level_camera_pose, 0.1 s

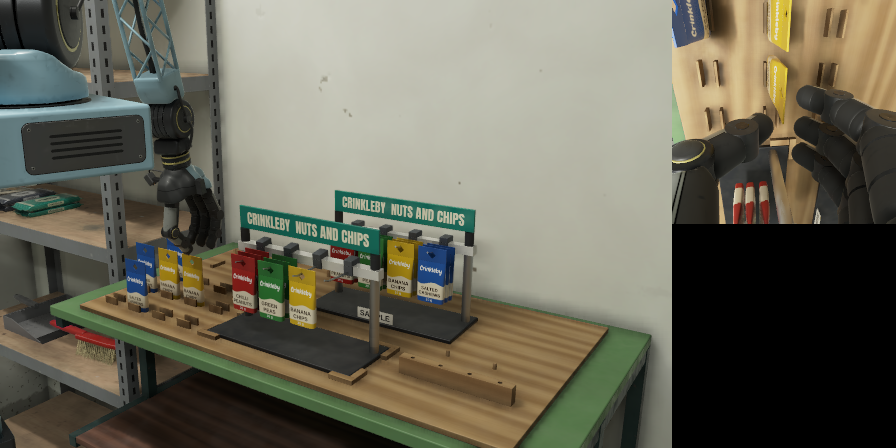R -314 447 1494, 11 98 15, 56 -19 81, 18, tips 0 -22 176, 30 19 178, 0 19 178, -30 20 178. Camera 614, 0 26 96, 100 0 0
R422612624511598515556481581018t500500500i500500500m500500500r500500500

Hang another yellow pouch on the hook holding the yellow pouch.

R422615625507599510556487582018
